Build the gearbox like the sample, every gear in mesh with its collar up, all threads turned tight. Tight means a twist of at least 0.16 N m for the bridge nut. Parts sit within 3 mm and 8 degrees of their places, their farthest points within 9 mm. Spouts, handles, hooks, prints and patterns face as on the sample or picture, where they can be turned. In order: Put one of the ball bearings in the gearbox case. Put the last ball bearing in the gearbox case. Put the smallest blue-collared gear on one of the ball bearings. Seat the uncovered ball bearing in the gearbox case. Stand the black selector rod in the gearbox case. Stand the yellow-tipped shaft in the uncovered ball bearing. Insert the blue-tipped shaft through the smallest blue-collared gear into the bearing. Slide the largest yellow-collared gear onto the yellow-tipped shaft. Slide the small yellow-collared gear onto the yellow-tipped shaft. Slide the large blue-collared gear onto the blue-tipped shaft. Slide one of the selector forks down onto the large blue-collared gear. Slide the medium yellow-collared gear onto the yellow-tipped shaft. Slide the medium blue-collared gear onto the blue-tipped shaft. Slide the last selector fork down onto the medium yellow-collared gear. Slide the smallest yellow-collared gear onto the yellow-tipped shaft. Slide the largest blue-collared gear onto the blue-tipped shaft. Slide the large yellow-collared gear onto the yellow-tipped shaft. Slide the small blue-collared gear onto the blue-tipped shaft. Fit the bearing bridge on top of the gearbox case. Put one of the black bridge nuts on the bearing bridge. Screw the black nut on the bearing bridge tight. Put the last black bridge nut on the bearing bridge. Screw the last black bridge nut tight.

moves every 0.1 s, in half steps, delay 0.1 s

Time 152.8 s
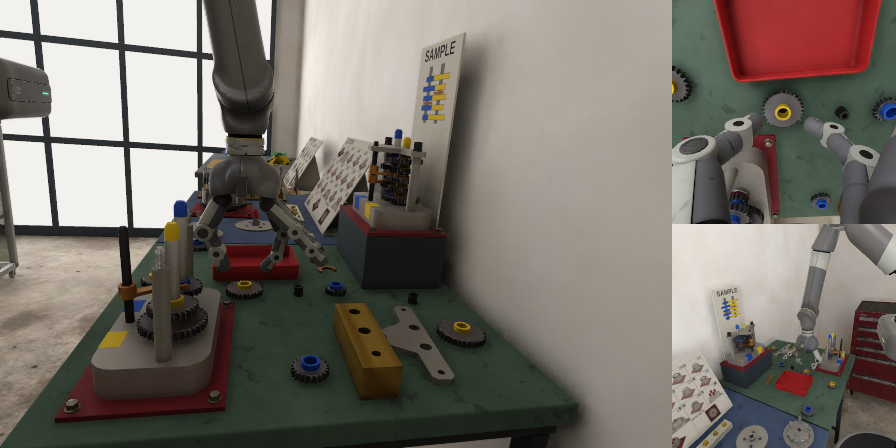C514 R467560408502600500599498512048t500463676i530625657m500535678r470625657e437396404

R498526500
R498516500
R500510500
R500508500t500503500m500496500
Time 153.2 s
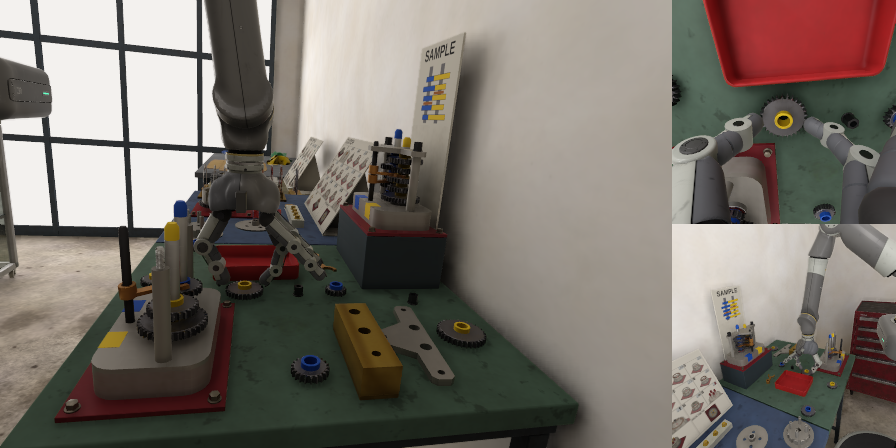C514 R467566408502600500599498512048t500463676i530625657m500535678r470625657e441401404

R500506500t500507500m500494500
R500504500t500504500i500499501m500494499r500498502
R500504500t500508498i500496504m500487497r500493506
Rt500512497i500492507m500479494
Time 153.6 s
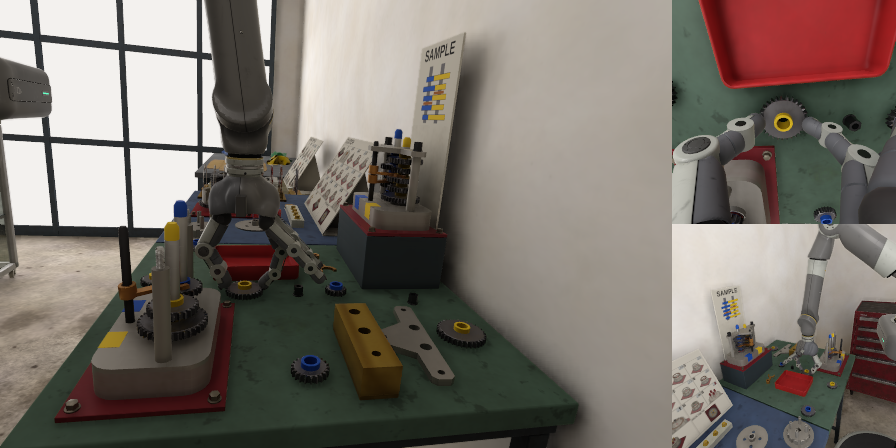C514 R467567408503600500599497512043t500466676i530625657m500532678r470625657e441402404

Rt500512496i500492507m500479493r500492506
Ri500492507r500492506
Ri500491507r500492506
Ri500492505r500492505
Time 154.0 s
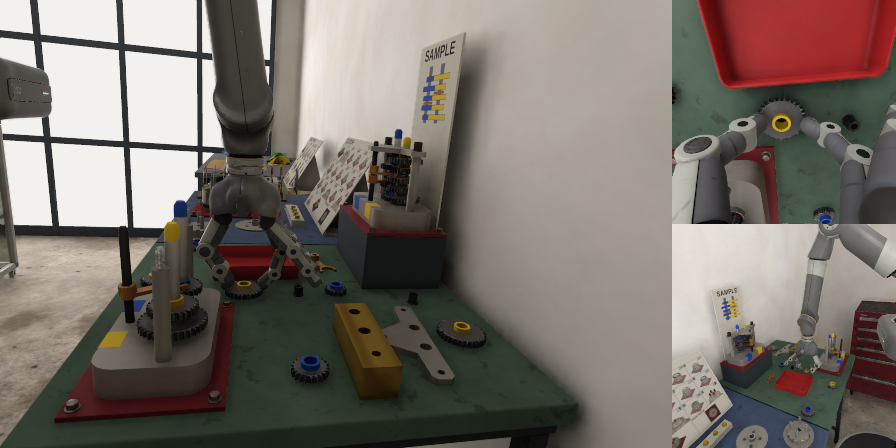C514 R468567408503600500599497512038t500468675i530617664m500530677r470616664e442402404

Ri500494504r500492505
Ri500496502r500492505
R498502500i500494504r500492505
R498490500i500494504r500492505
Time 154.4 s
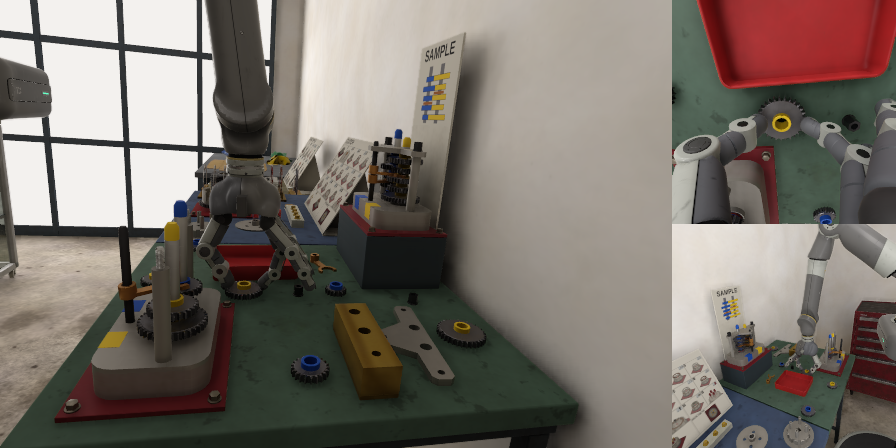C514 R468567408503600500599497512038t500468674i530608670m500530677r470606670e442402404

R498472500i500494503r500493503
R498440500i500498501r500496502
R500410500
R500392500i500497501r500497501
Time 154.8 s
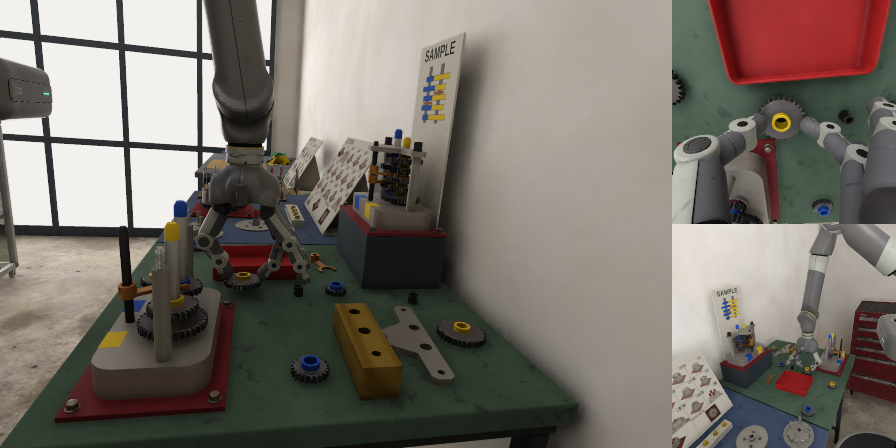C514 R468560408503600500599497512038t500468675i530601674m500530677r470597675e437397403

R500384498i500497501m500481494
R499384496
R499388492i500496501
R495408475500496502500
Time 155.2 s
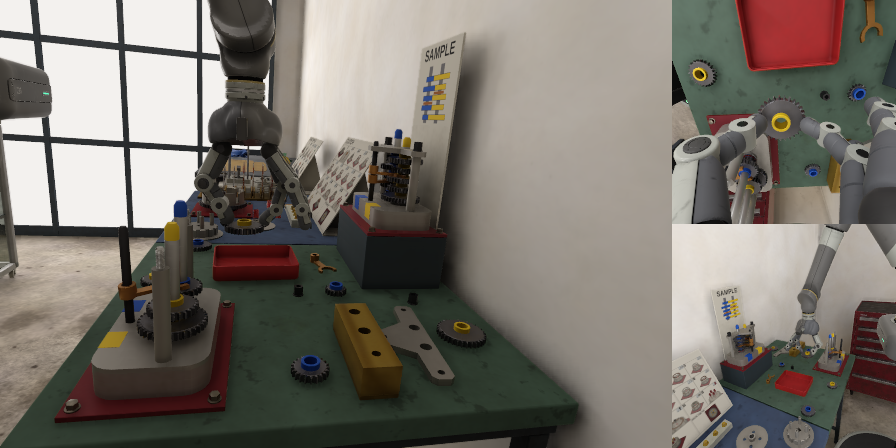C514 R467536408503600500599497512038t500468675i530599674m500530677r470594676e418380400

R490430450500492502500
R486454422500488502500
R483472399500484502500
R478482388500482502500
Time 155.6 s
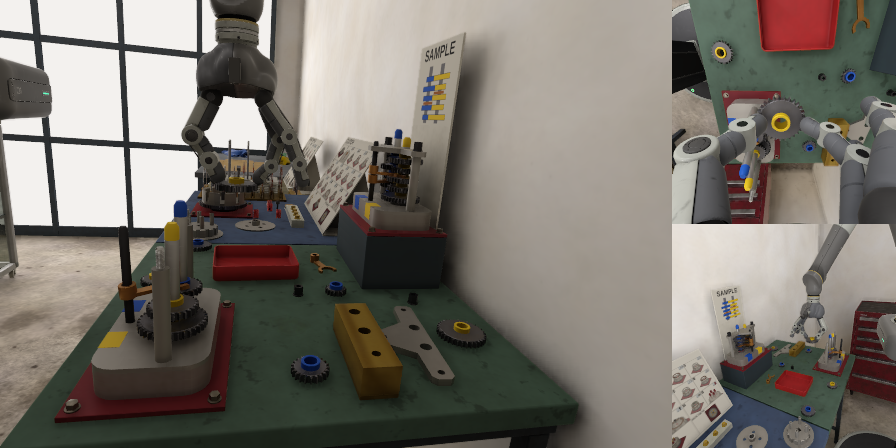C514 R465520397503600501598497518038t500468675i530595676m500530677r470594676e403372392

R478482386500482502500
R478482386498484502500
R480486391498484502500
R482500409498486502500
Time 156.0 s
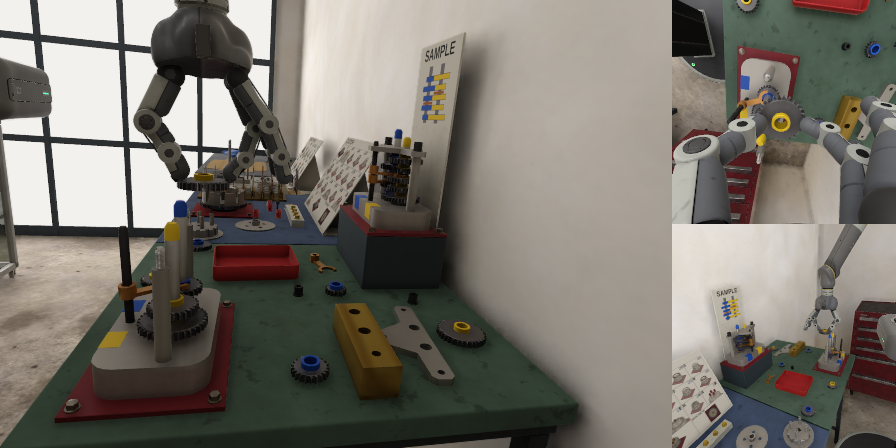C514 R461516372502600501595498531038t500468675i530595676m500530677r470594676e398370383

R487512432498488502500
R493522463
R498524488
R500516498
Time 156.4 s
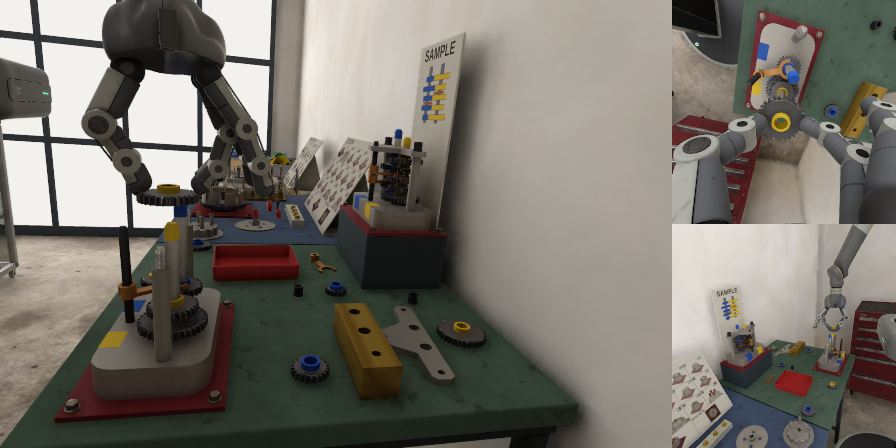C514 R457518357501600501592499539038t500468675i530595676m500530677r470594676e400371378

hold
hold
hold
R502506502
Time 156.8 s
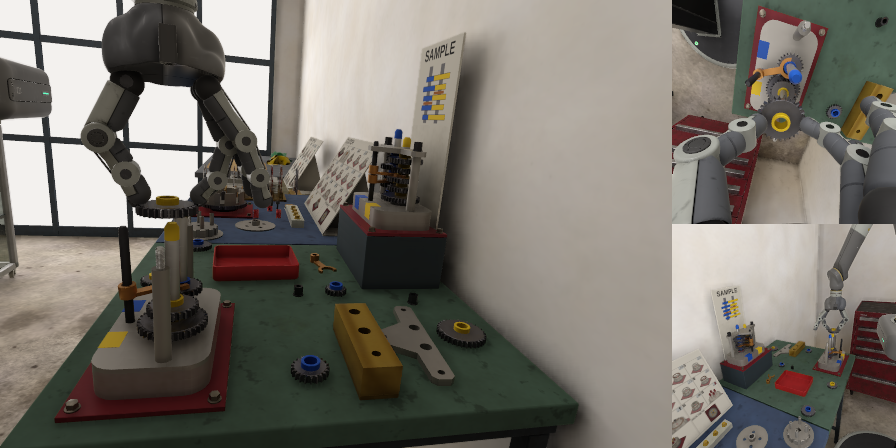C514 R457520356501600500592499539038t500468675i530595676m500530677r470594676e402372378

R504514502
R504518501
R502520500
R500522500
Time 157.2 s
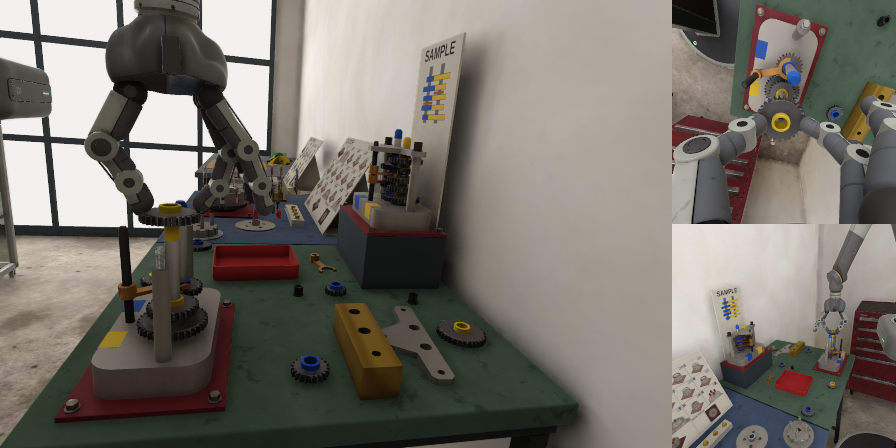C514 R458523357501600500592499539038t500468675i530595676m500530677r470594676e405373377

R500524500
R500530502
R500542502
R500558500
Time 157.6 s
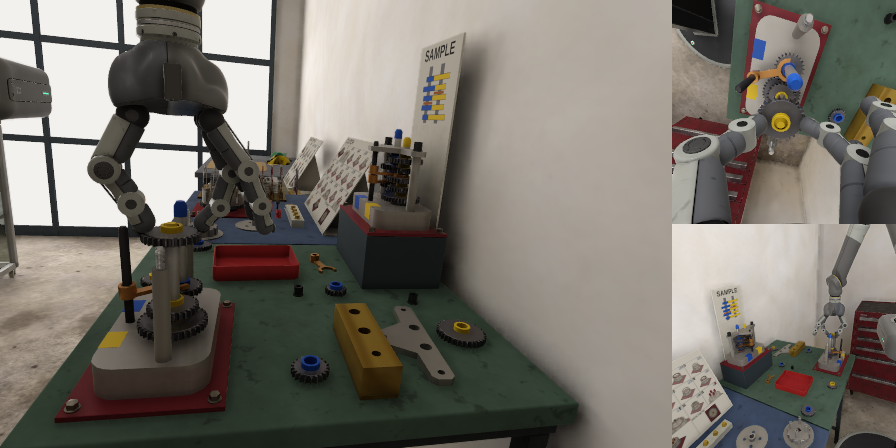C514 R458529357501600500592499539038t500468675i530595676m500530677r470594676e410375376

R500564500
R500552500
R498534500
R498518502
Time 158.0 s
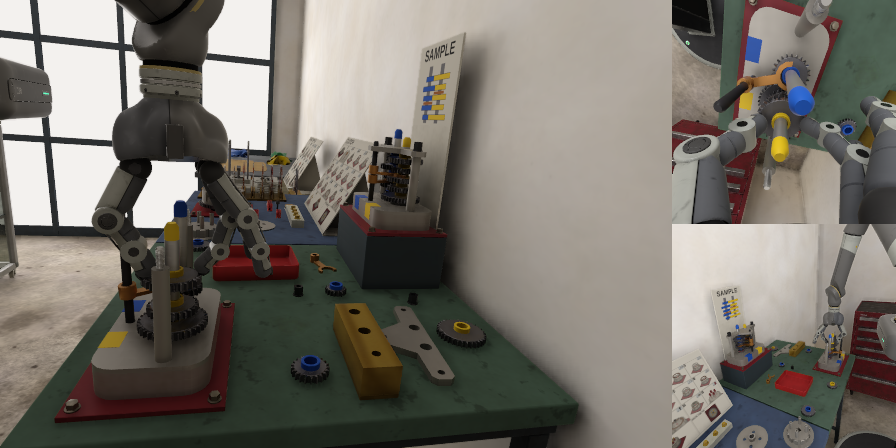C514 R458542357500600500592500539038t500468675i530595676m500530677r470594676e421383372

R500510502
R500504500
hold
hold
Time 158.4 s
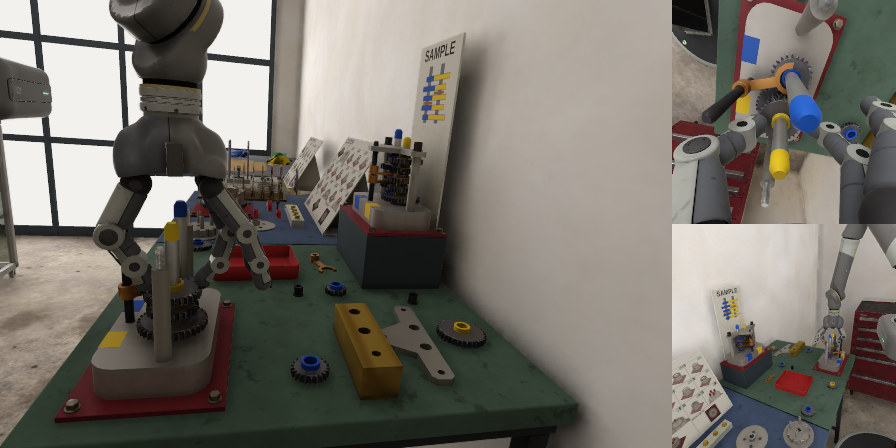C514 R458545357501600500592499539038t500468675i530595676m500530677r470594676e423384371

Rt500510498i500502499m500483495r500503499
Rt500504500i500512494m500491498r500514493
R500498500t500498501i500523487m500501500r500526484
Rt500496501i500521487m500505501r500522486
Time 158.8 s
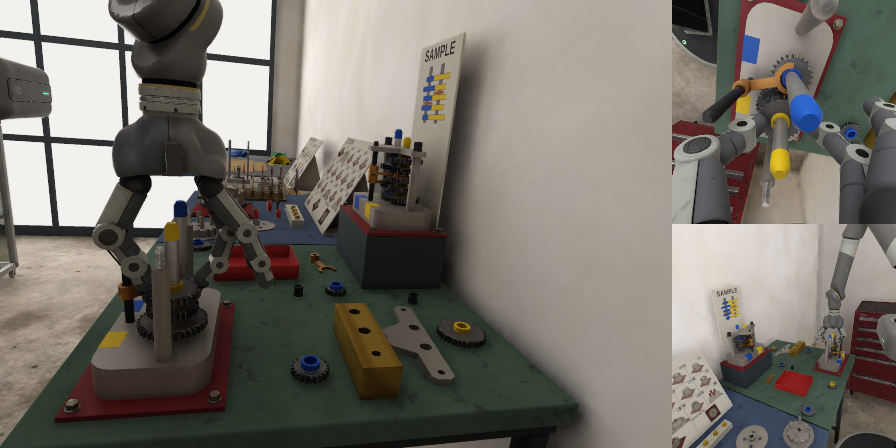C514 R458545357501600500592499539038t500467675i530601673m500529677r470602673e423384371

R500498500i500516489m500506501r500516489
R500496500t500496501i500510491r500509492
R500492500t500498500i500507494m500502500
R500488500r500503497
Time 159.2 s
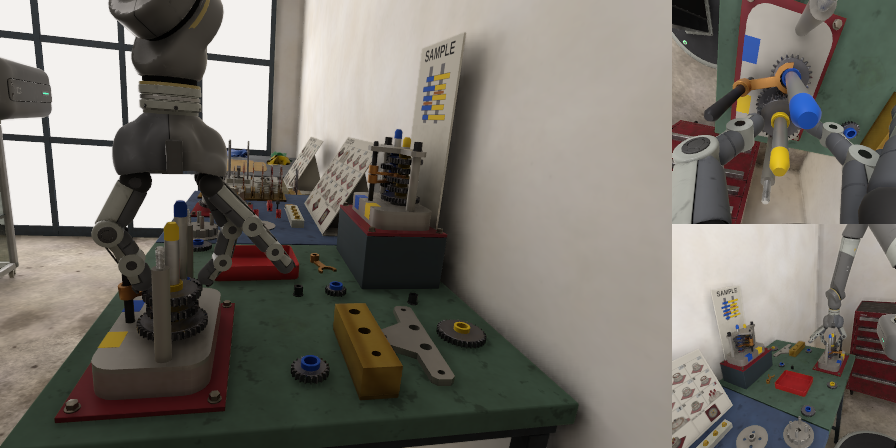C514 R458545357501600500592499539047t500464676i530622659m500534678r470622659e423384371

R500490500
hold
hold
hold
Rt500498501m500503501
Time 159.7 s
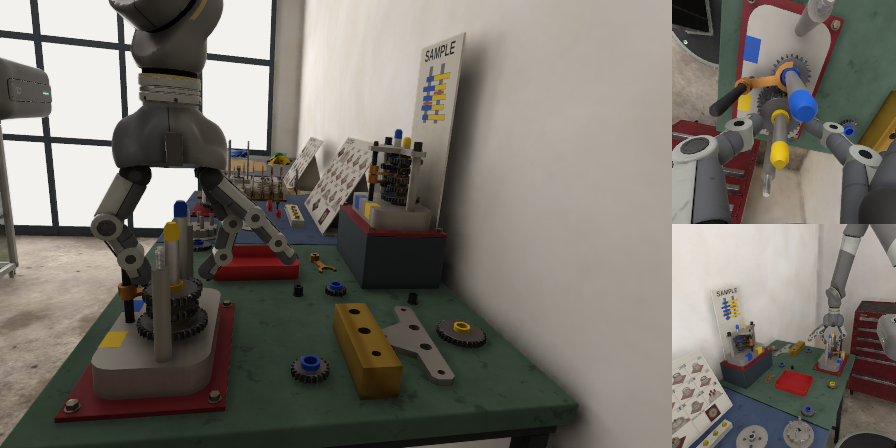C514 R458543357501600500592499539047t500463676i530625656m500534678r470625657e422383372

Rt500484505m500516504
Rt500464505m500536504
Rt500450500m500547500
Rt500460497m500540496
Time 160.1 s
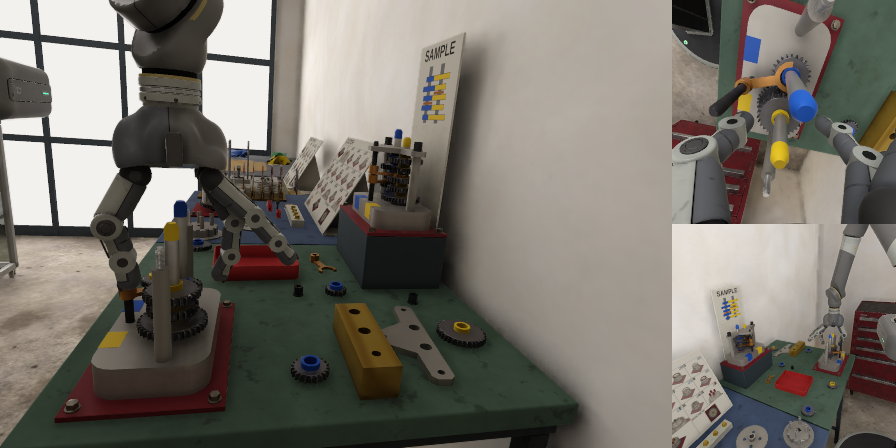C514 R458543357501600500592499539090t500443681i530625656m500557683r470625657e422383372

Rm500525495
Rt500486496
Rt500491497
Rt500495498
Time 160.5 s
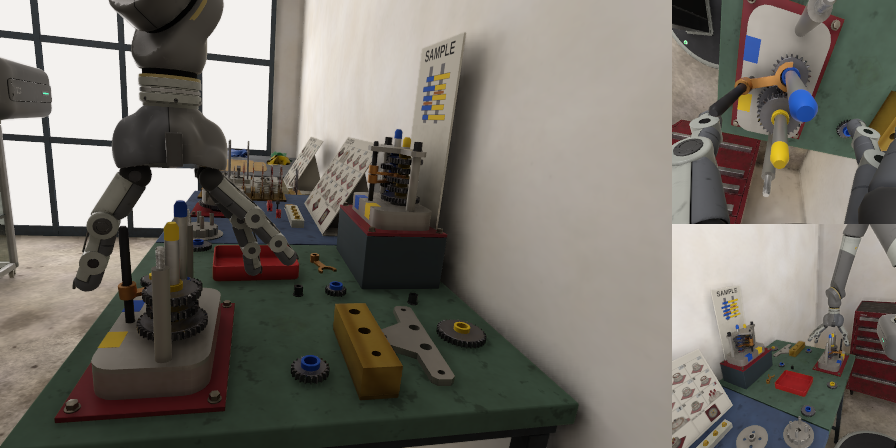C514 R458543357501600500592499539152t500410677i530625656m500590678r470625657e422383372

R500496500t500507499m500492500
R500486500t500512500m500488500
R498470500m500489500
R498452500t500509499m500490499
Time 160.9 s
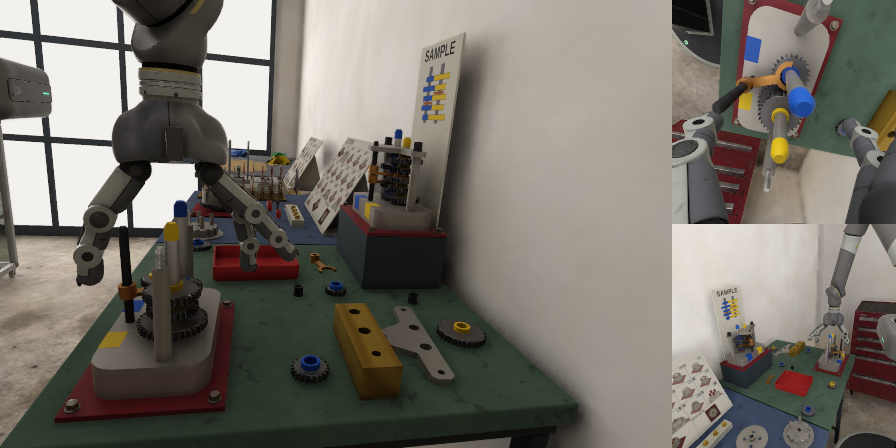C514 R458541357501600500592499539140t500417677i530625657m500580679r470625657e420382372

R500434500t500508499m500489499
R500418502t500507500m500489500
R500410502t500507500m500488500
R500408500t500507500m500487500
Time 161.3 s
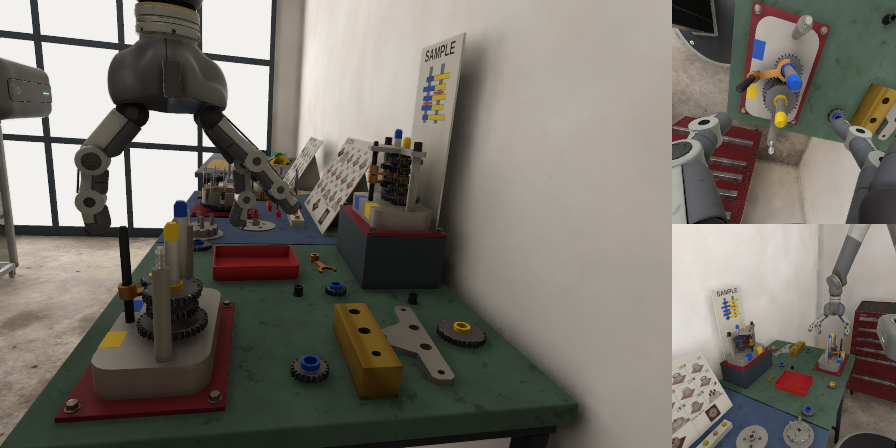C514 R458525357501600500592499539119t500425676i530625657m500568678r470625657e408375376

R500414498t500507500m500488500
R502428498502502500500t500508499m500488500
R508446499502508500500t500508499m500488499
R514468500500514502500t500509500m500488495
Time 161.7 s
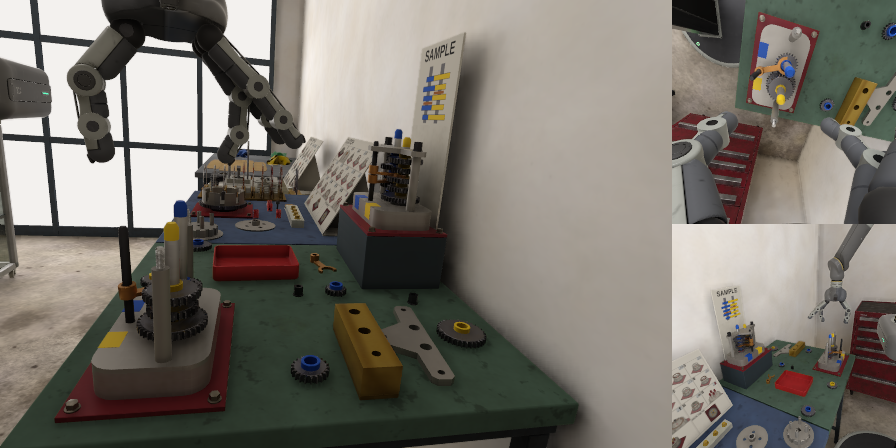C514 R458507357502600501593498538097t500433676i530625657m500554678r470625657e393368380

R522492499500524502500t500509500m500488490
R531514498500534500500t500510500m500493492
R537534497500540500500t500510500m500495493
R542548499500546500500t500510500m500496493
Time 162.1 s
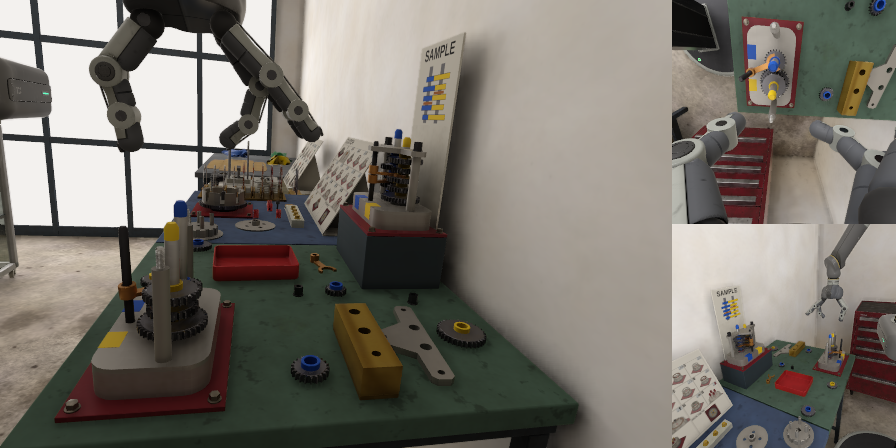C514 R464507356501600500599499517073t500443676i530625657m500540669r470625657e394369381

R545554498500550498500t500511493m500496494
R545556498500550498500t500512489
R545556498498550498500t500512484
R545556498498550498500t500508496i500499501m500496498r500499501
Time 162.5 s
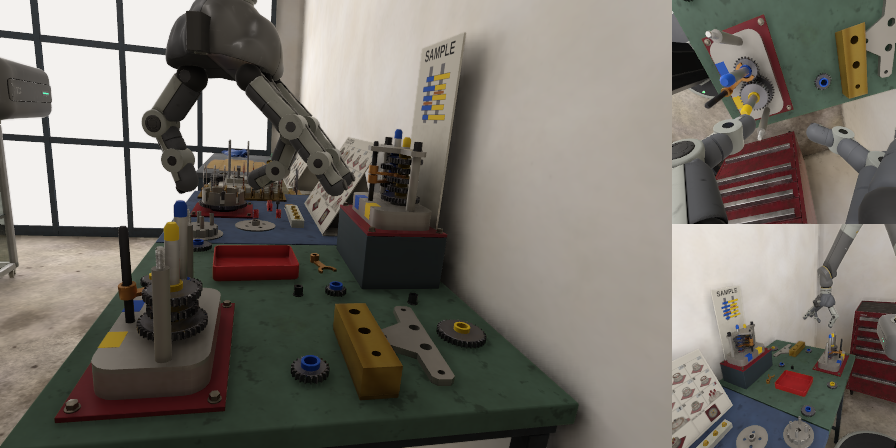C514 R474519356501600500598499479055t500457669i530625657m500535663r470625657e410375380

R545554498500550498500t500499500i500500501m500500499r500500501
R545554498499550496500t500500498m500501500
R545556498499550496500t500501499i500499501m500498500r500499501
R545554498498550498500t500505499i500495504m500491497r500496504
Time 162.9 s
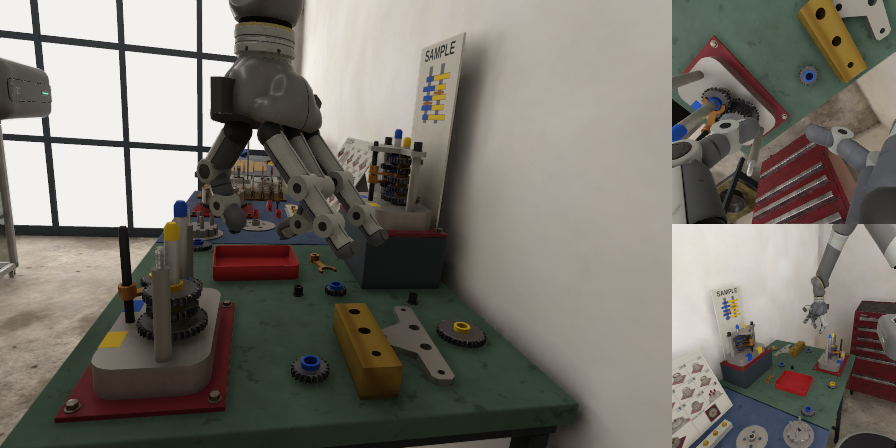C514 R484532355502600499582498443050t500461664i530625657m500535662r470624657e425384382

R545554498498550498500t500500498i500501499m500501500r500501499
R545556498500550498500t500499497i500504496r500503497
R541560497500546498500i500503497r500503497
R536568499498540498500t500499499i500505496
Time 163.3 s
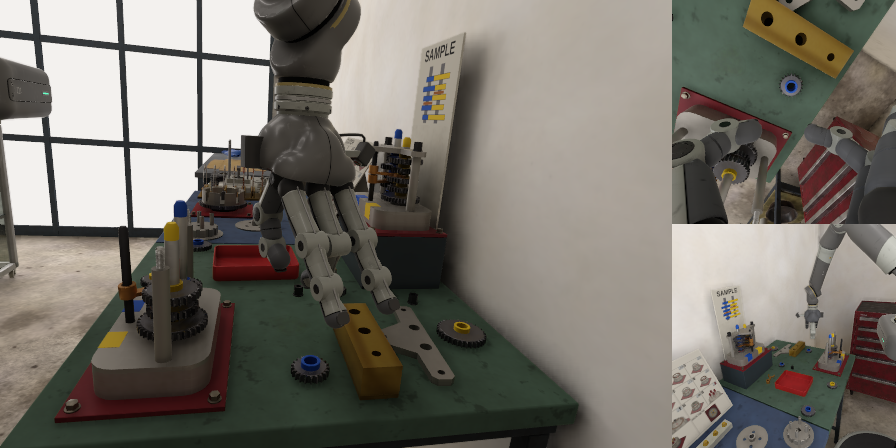C514 R494544355501600498554498416047t500463660i530621660m500534661r470624658e438396386

R526572499498530498500
R514566500498518498500i500505496
R506552499500508498500
R502534500
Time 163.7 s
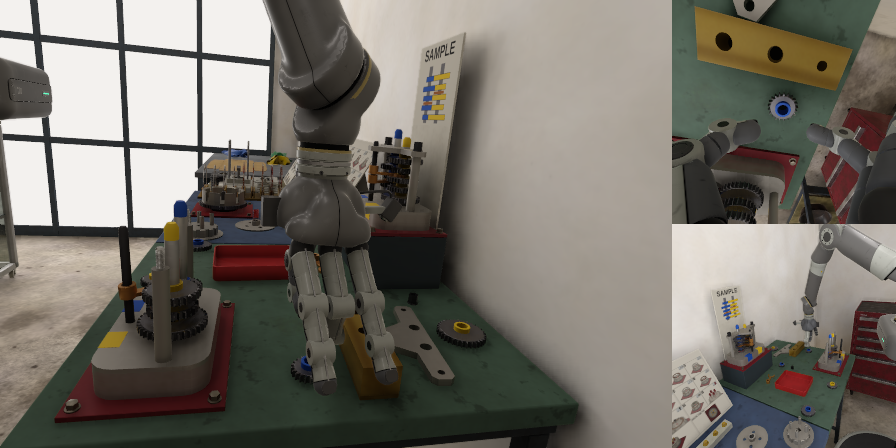C514 R499559355500600497535497407050t500462660i530624658m500535662r470625657e448409388

R500516500
hold
R500500500
R500500500
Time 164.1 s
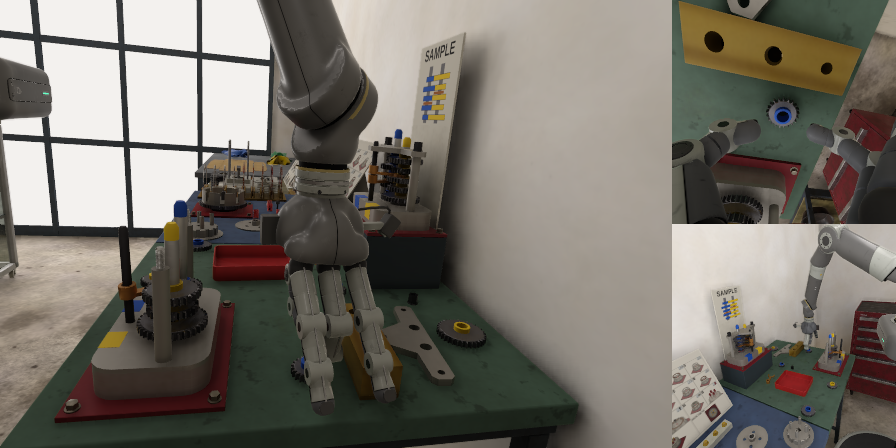C514 R499563354501600497535497406050t500462660i530625657m500535662r470625657e450412386

hold
R500506500
R500518500
R502530500
R500534500
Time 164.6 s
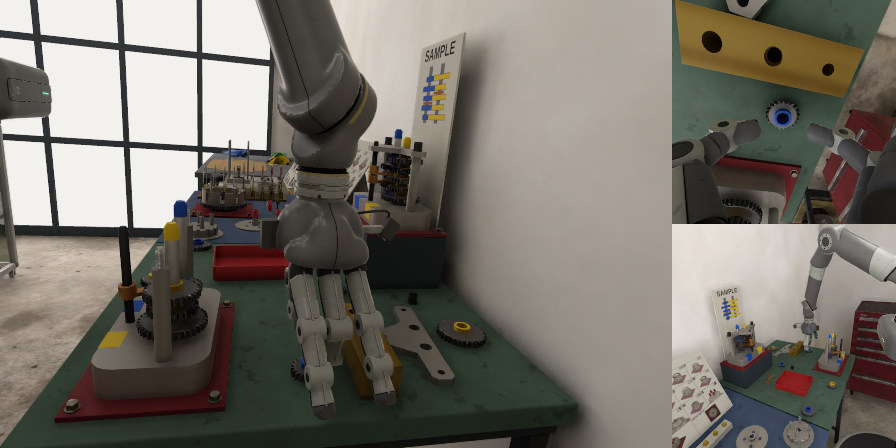C514 R499565354501600497535497406050t500462660i530625657m500535662r470625657e451414386

R500530502
R500520502
R500510500t500508498m500492499
R500504500t500501499m500498500
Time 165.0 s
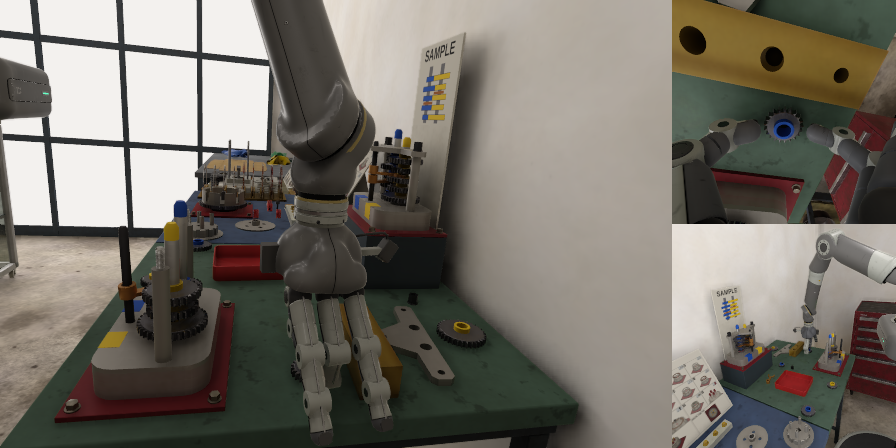C514 R499571355501600497535497406050t500462660i530625657m500535662r470625657e454418385

R500502500t500503498i500497502m500494498r500496503
R500502500t500504499i500500499r500501500
R500502500t500508499i500501499m500494499r500501499
R498502500m500495500
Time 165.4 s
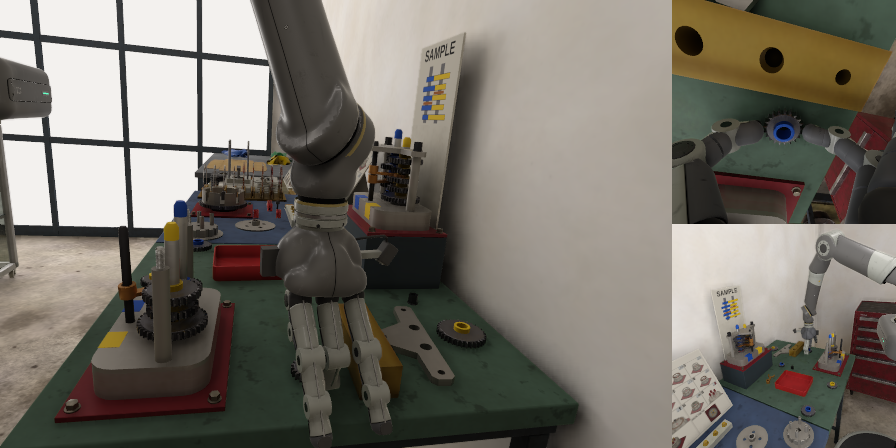C514 R499572355501600497535497406040t500466658i530622659m500530660r470622659e454419385

R498502500t500502499i500501500m500497499r500501500
Rt500505497i500495505m500491496r500496504
Rt500508496i500493506m500485493r500493506
Rt500510496i500492507m500484493r500493506
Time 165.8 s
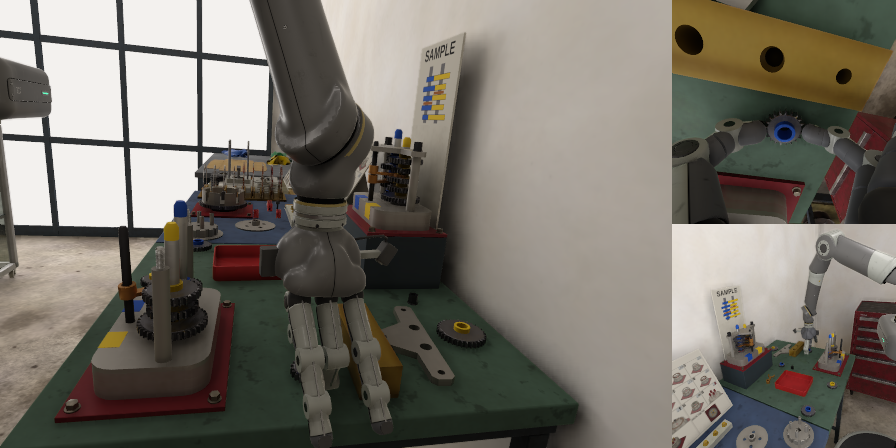C514 R499572355501600497535497406038t500468659i530625657m500530660r470624657e454419385

Ri500492506r500492506
Ri500492506r500492506
Ri500492506r500492506
R500496500i500492505r500492505
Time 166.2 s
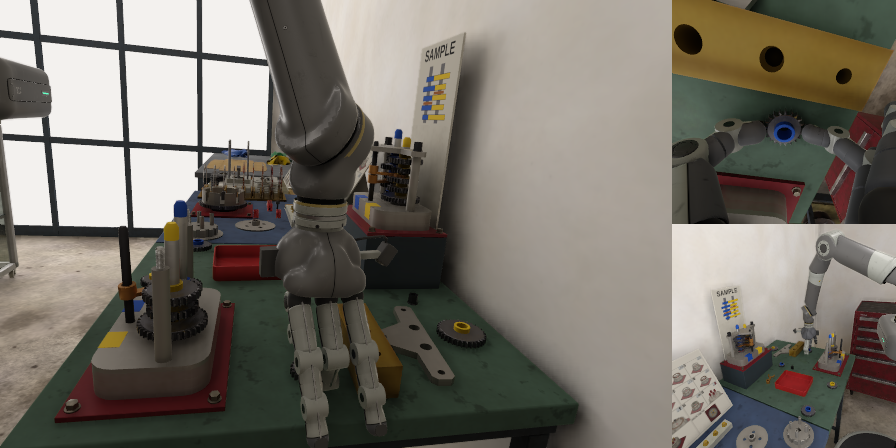C514 R499572355501600497535497406038t500468658i530614665m500530660r470615665e454419385

R500482500i500492505r500492505
R500454500r500492505
R500424500t500510495i500494503r500492505
R500402500i500494503r500493504
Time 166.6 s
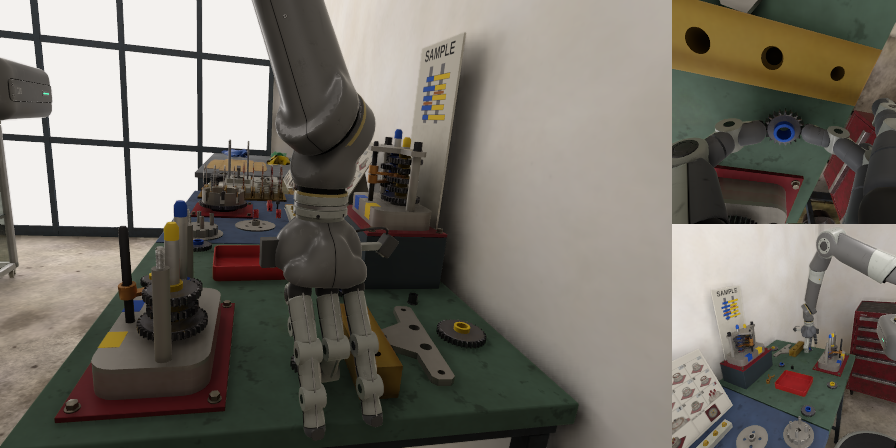C514 R499567355501600497535497406038t500468659i530606671m500530660r470605671e452415386

R500388500
R496386501500496500500i500495503
R489390505500490500500
R473410509500480502500
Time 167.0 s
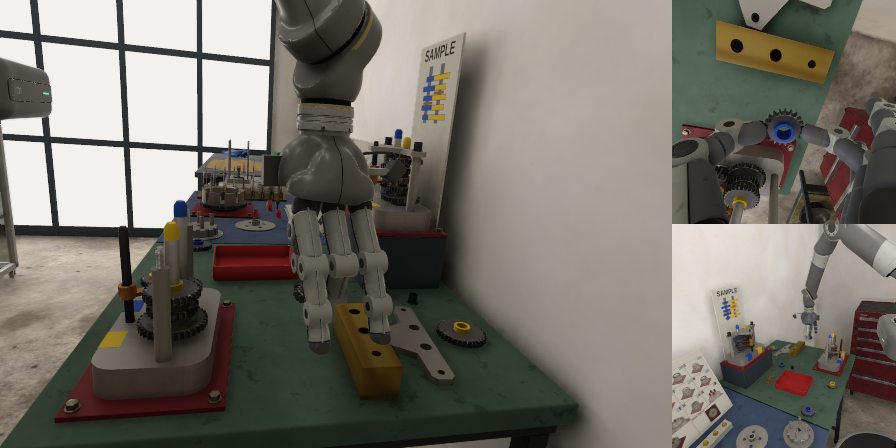C514 R499544355502600497536496407038t500468659i530600674m500530660r470599675e441400389

R454436514500466502500
R437458520500452502500
R426470525500442502500
R420478528500438502500
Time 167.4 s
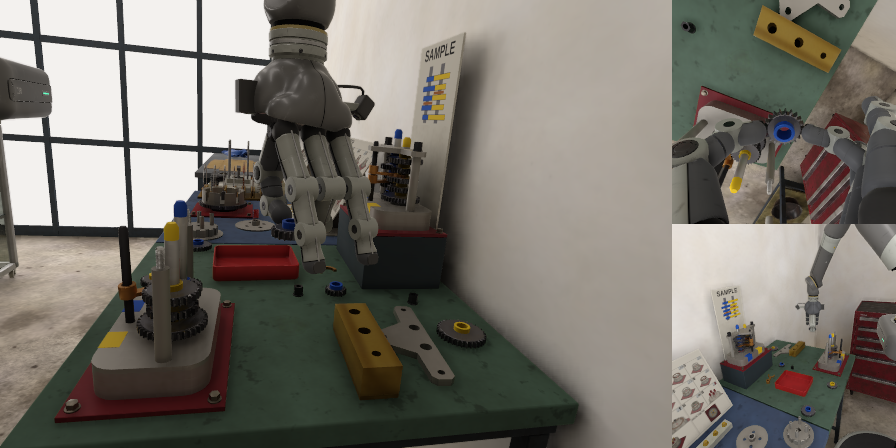C514 R489529358503600497559496419038t500468659i530597676m500530660r470599675e428386389

R418480528500438502500
R420478526500438502500
R420478526500436502500
R424482524502442502500
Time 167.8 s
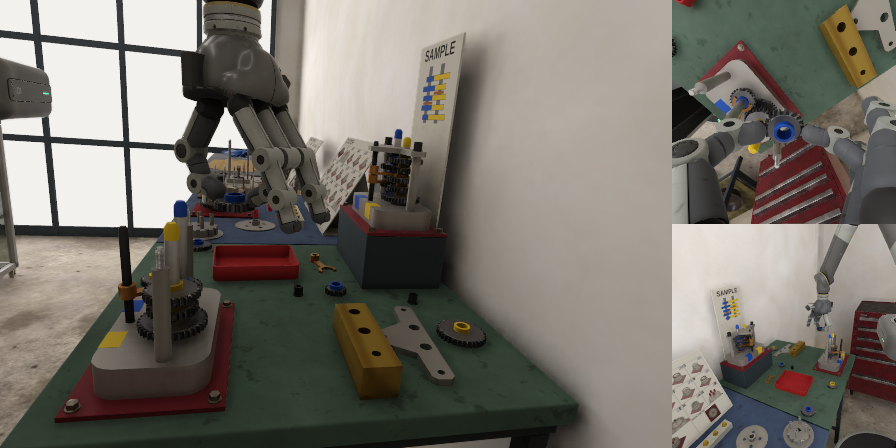C514 R471524364504600498590496456038t500468659i530597676m500530660r470599675e412376386

R435486522502450502500
R452494516500462502500
R472502511500478502500
R487506506500490502500
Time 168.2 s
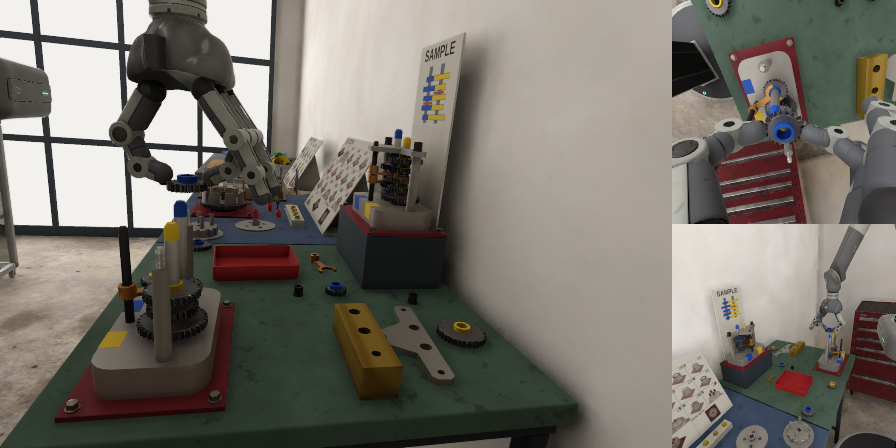C514 R457521368504600500600496494038t500468659i530597676m500530660r470599675e400370384

hold
hold
hold
R500508500
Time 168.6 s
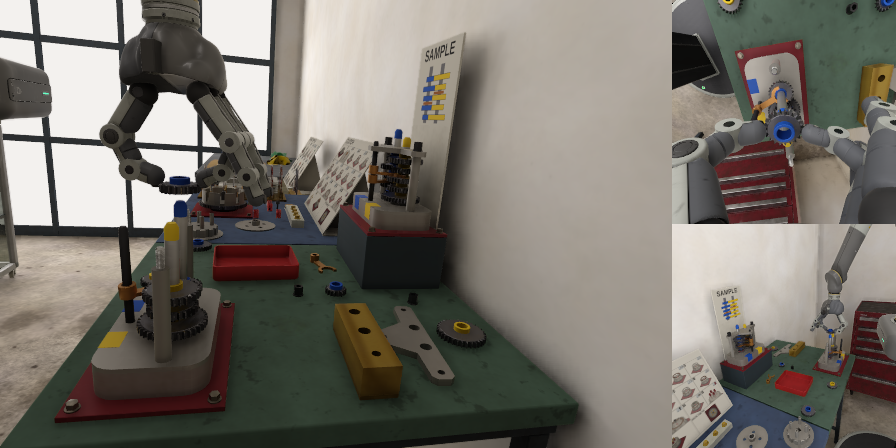C514 R455522369503600500600497499038t500468659i530597676m500530660r470599675e400370384

R500516502
R500522502
R500524500
R498524500
